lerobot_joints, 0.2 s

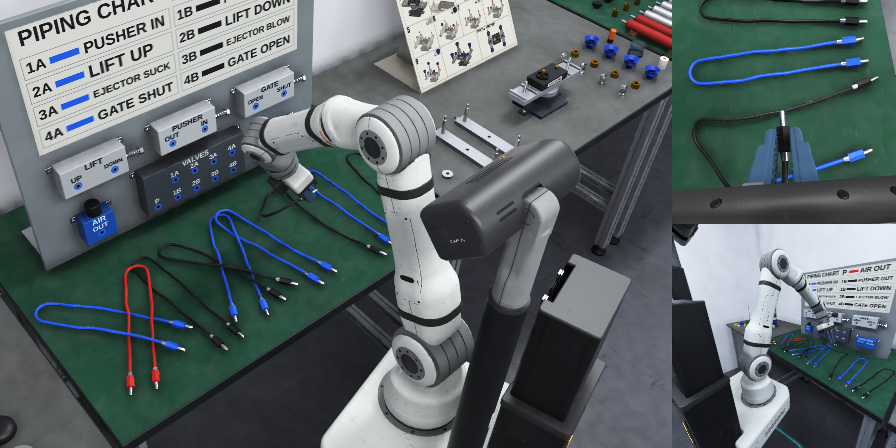R joints 13 15 113 -35 59 112, 475 -208 126, -13 -47 -87, -97 26 0, 11. Torso joints 350. Base. Camera -219 809 1222, 37 -62 -69, -83 -55 4
{"j1.pos": 13.1, "j2.pos": 14.8, "j3.pos": 112.9, "j4.pos": -34.8, "j5.pos": 58.5, "j6.pos": 112.3, "grip.pos": 10, "t1.pos": 350.4, "forward.pos": 0.0, "left.pos": 0.0, "turn_left.pos": 0.0}

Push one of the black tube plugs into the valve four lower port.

{"j1.pos": 12.6, "j2.pos": 14.2, "j3.pos": 114.4, "j4.pos": -38.3, "j5.pos": 49.9, "j6.pos": 99.9, "grip.pos": 0, "t1.pos": 350.4, "forward.pos": 0.2, "left.pos": 0.0, "turn_left.pos": 0.0}
